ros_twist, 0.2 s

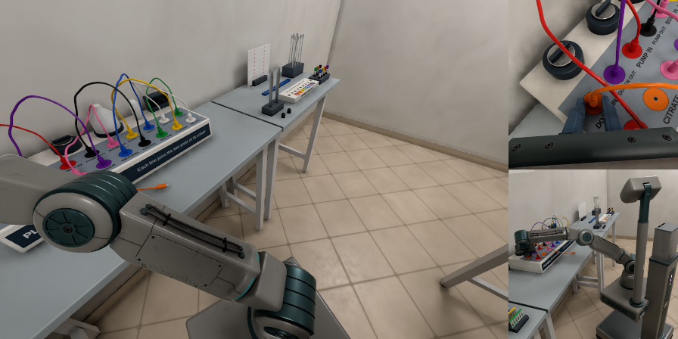R 544 485 105, 59 -27 -76, -43 -90 -1, 24. Base. Camera -4 110 452, 64 -35 -69, -49 -87 0

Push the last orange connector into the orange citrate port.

twist: {linear: {x: -0.166, y: 0.073, z: 0.064}, angular: {x: -0.13, y: 0.13, z: 0.31}}
gripper: {position: 0.024}
cmd_vel: {linear: {x: 0.000, y: 0.000}, angular: {z: 0.00}}
